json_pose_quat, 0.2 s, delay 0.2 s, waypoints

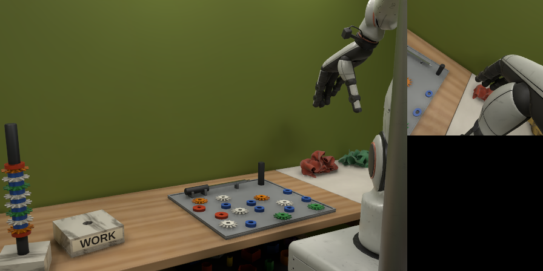R 474 -213 308, 0 0 -100, 100 0 0, 136, tips 21 -15 175, 30 148 177, 6 149 178, -18 150 173, -40 147 146. Base. Camera -464 687 448, 89 -42 -19, -43 -90 -1
{"arm": {"position": [0.474, -0.213, 0.308], "rotation": [0.000, -0.707, -0.707, 0.000], "gripper": 0.136, "thumb": [0.021, -0.015, 0.175], "index": [0.030, 0.148, 0.177], "middle": [0.006, 0.149, 0.178], "ring": [-0.018, 0.150, 0.173], "little": [-0.040, 0.147, 0.146]}, "base": [0.000, 0.000, 0.000]}

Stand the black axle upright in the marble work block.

{"arm": {"position": [0.476, -0.215, 0.306]}, "base": [-0.007, 0.009, 0.000]}
